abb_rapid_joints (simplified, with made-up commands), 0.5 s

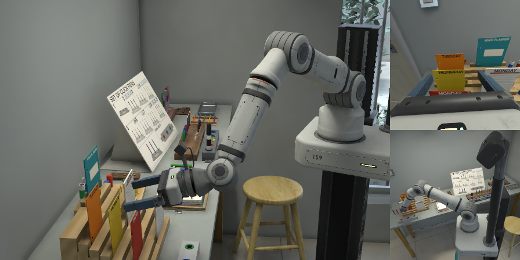R joints 14 60 80 69 -55 -39, 760 -350 976, 39 -89 -25, -91 -41 2, 110. Torso joints 554. Base. Camera 1723 303 1531, -85 -43 -32, -45 89 0
MoveAbsJ [14.0,59.9,80.2,69.1,-54.9,-39.3], v10, fine, tool0;
g_MoveTo 110.0;
Set_torso [554.4];
Set_base [0.0,0.0,0.0];

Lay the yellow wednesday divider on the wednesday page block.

MoveAbsJ [12.0,64.9,71.9,72.5,-61.1,-41.5], v80, fine, tool0;
Set_base [0.2,0.0,0.0];
